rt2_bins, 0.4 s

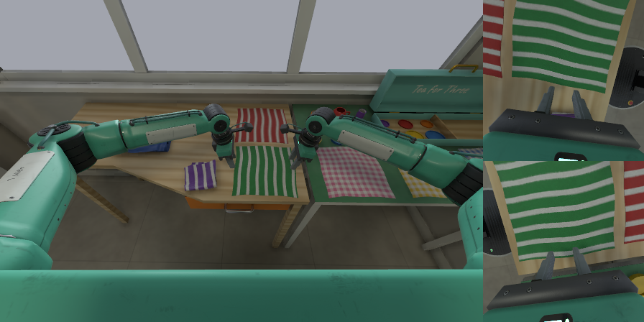R 589 -202 798, 1 20 -98, 100 -3 0, 38. L 590 34 805, -1 -21 -98, -100 3 0, 37. Base. Head 0 52. Camera 131 -1 1395, 61 0 -79, 0 -100 0

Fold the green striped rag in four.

0 129 125 120 128 128 128 168 130 114 114 128 128 128 169 128 128 128 128 128
